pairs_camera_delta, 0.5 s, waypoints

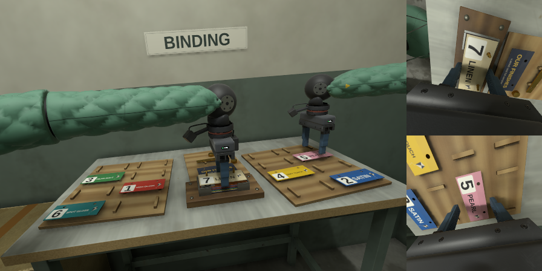R 399 40 695, 7 95 30, -22 -28 93, 69. L 54 113 541, 7 95 31, -12 -30 95, 55. Camera 331, -7 -95 -30

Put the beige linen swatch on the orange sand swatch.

R: position x=+0 y=+0 z=+0 | L: position x=+0 y=+0 z=+0 grip=+15
